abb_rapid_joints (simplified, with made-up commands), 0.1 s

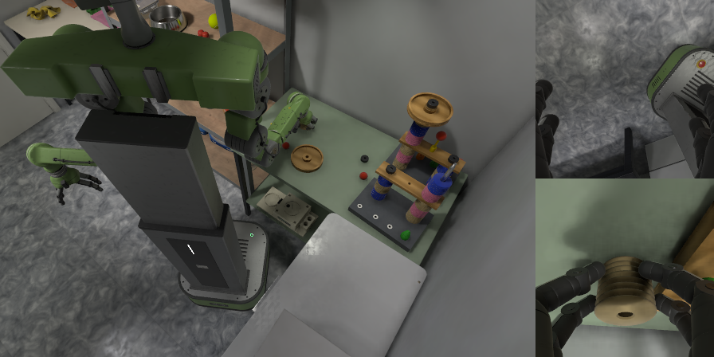R joints 22 -4 19 75 161 76 64, 525 -365 776, 41 -13 -91, 30 96 0, 29, tips 19 -25 144, 18 20 144, -18 34 146, -18 -34 146. L joints 102 -18 29 95 130 134 148, 12 508 842, 0 0 -100, 51 -86 0, 126, tips 18 74 147, 18 -74 147, -18 -74 147, -18 74 147. Torso joints 777. Base. Camera -546 -357 1942, 53 9 -84, 12 -99 -3
T_ROB_R: MoveAbsJ [21.8,-4.3,18.5,75.5,160.7,76.2,63.6], v10, fine, tool0;
T_ROB_R: g_MoveTo 29.0;
T_ROB_R: Set_thumb [18.6,-24.6,144.5];
T_ROB_R: Set_index [18.4,20.5,143.8];
T_ROB_R: Set_middle [-18.4,34.4,146.4];
T_ROB_R: Set_ring [-18.4,-34.1,146.4];
T_ROB_L: MoveAbsJ [102.5,-17.9,28.7,95.0,129.9,134.5,148.3], v10, fine, tool0;
T_ROB_L: g_MoveTo 126.1;
T_ROB_L: Set_thumb [18.4,74.0,146.6];
T_ROB_L: Set_index [18.4,-74.1,146.5];
T_ROB_L: Set_middle [-18.4,-74.1,146.5];
T_ROB_L: Set_ring [-18.4,74.1,146.5];
Set_torso [776.8];
Set_base [0.0,0.0,0.0];

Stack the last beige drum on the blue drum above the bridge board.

T_ROB_R: MoveAbsJ [21.9,-4.7,19.1,76.2,160.4,77.4,63.0], v30, fine, tool0;
T_ROB_R: g_MoveTo 28.2;
T_ROB_R: Set_thumb [18.6,-24.3,144.4];
T_ROB_R: Set_index [18.4,19.7,143.6];
T_ROB_R: Set_middle [-18.4,20.3,143.8];
T_ROB_R: Set_ring [-18.4,-19.9,143.8];
